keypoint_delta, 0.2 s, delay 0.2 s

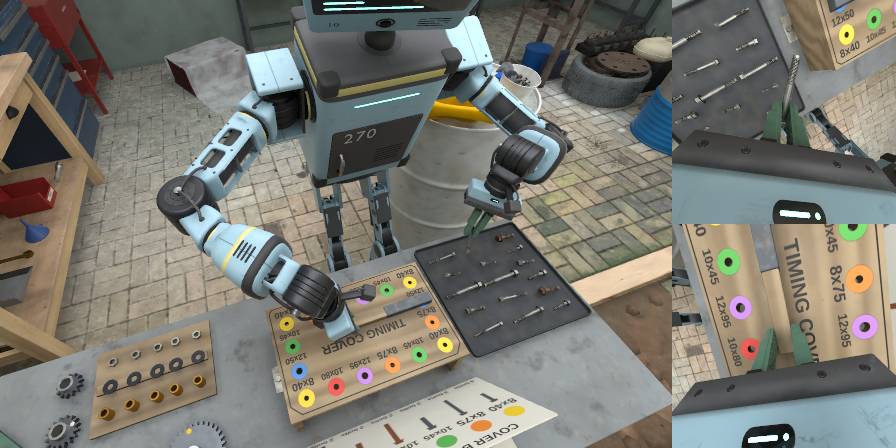R 18 703 304, 37 92 12, 33 -1 -94, 21. L 318 645 511, -25 95 -20, -92 -17 35, 9. Base. Camera 838, -2 77 64, 100 2 0

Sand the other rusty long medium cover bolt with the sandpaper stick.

R500500500507501481493501519 L558534539515506517494500513 B500500500
